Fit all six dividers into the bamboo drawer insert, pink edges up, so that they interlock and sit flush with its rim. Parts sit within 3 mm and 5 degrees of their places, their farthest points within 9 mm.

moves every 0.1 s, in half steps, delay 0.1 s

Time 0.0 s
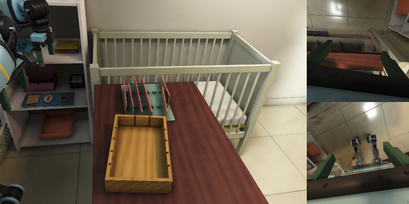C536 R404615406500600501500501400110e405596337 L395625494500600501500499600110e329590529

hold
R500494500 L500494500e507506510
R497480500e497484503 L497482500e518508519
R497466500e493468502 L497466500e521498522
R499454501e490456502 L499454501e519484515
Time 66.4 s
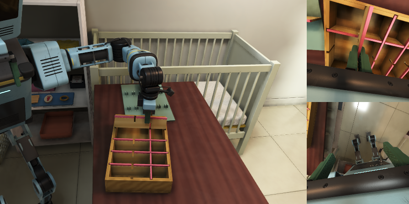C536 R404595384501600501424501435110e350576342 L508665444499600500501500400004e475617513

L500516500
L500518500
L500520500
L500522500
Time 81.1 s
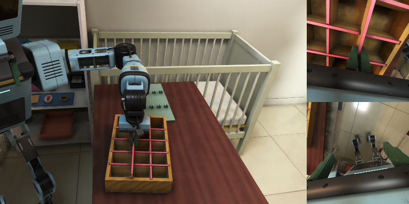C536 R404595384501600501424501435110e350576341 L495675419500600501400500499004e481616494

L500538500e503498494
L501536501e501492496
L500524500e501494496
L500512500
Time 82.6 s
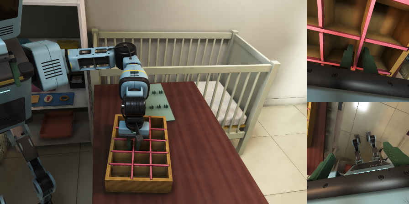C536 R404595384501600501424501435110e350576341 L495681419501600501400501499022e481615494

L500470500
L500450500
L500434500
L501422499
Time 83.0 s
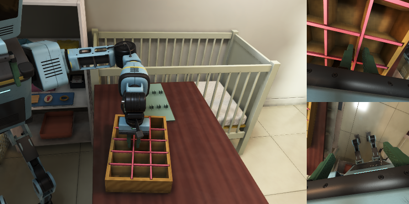C536 R404595384501600501424501435110e350576341 L495673419501600501400501499022e481612495

L501414499e497476497
L500418500e498480493
L500430500
L500452500
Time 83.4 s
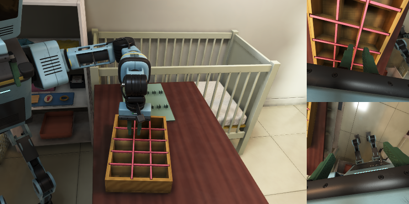C536 R404595384501600501424501435110e350576341 L495657419501600501400501499022e480608494

L500472500
L500488500
hold
hold
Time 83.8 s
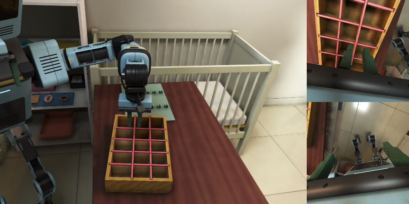C536 R404595384501600501424501435110e350576341 L495650419501600501400501499022e480605494

hold
hold
hold
hold
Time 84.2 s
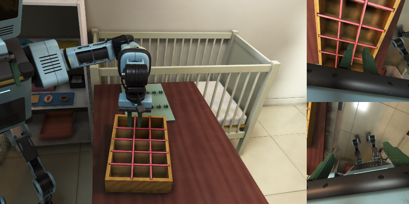C536 R404595384501600501424501435110e350576341 L495650419501600501400501499022e480605494

hold
hold
hold
hold
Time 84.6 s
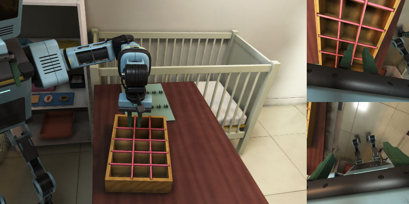C536 R404595384501600501424501435110e350576341 L495650419501600501400501499022e480605494

done
